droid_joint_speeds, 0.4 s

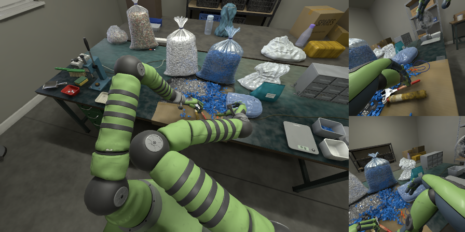R joints -80 90 -87 138 148 48 -37, 607 -113 240, 55 44 -72, 71 -69 12, 100, tips 15 -17 143, 23 98 144, 6 98 144. L joints -1 56 -5 95 -96 -34 49, 682 53 65, 2 -34 -94, -58 76 -29, 0, tips 20 -63 140, 25 -73 145, 7 -74 145. Torso joints 482. Camera 45 23 838, 58 17 -79, 28 -96 0

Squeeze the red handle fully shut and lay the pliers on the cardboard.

[0.00, 0.00, 0.00, 0.00, 0.00, 0.00, 0.00, 0.15, 0.000, 0.000, 0.000, 0.000, 0.000, 0.000, 0.000, 0.000, 0.000, -0.26, 0.23, -0.43, -0.62, -0.80, -0.50, 0.77, 1.00, 0.000, 0.000, 0.000, 0.000, 0.000, 0.000, 0.000, 0.000, 0.000, 0.000]
